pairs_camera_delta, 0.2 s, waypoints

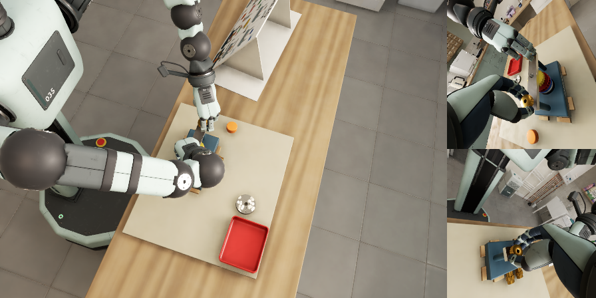R -93 36 870, -7 43 90, -37 -85 37, 19, tips 14 23 104, 21 54 106, 5 56 105, -9 35 49. L -52 -70 925, -6 43 90, -33 -86 39, 19, tips 12 -23 104, 20 -56 105, 5 -54 105, -9 -35 48. Base. Camera 936, 5 -43 -90

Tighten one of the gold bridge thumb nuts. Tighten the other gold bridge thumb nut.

R: position x=+1 y=-1 z=+0 rotation rx=-1.8 ry=+13.0 rz=+26.4 grip=-15 thumb thumb_x=+1 thumb_y=+20 thumb_z=-7 index index_x=-2 index_y=-13 index_z=-4 middle middle_x=+0 middle_y=-10 middle_z=-4 ring ring_x=+0 ring_y=+0 ring_z=-1 | L: position x=-1 y=+0 z=+0 rotation rx=-2.3 ry=+13.0 rz=+26.9 grip=-15 thumb thumb_x=+3 thumb_y=-21 thumb_z=-7 index index_x=-2 index_y=+13 index_z=-4 middle middle_x=+0 middle_y=+10 middle_z=-4 ring ring_x=+0 ring_y=-1 ring_z=-1 | base forward=+0 left=+0 turn_left=+0.0
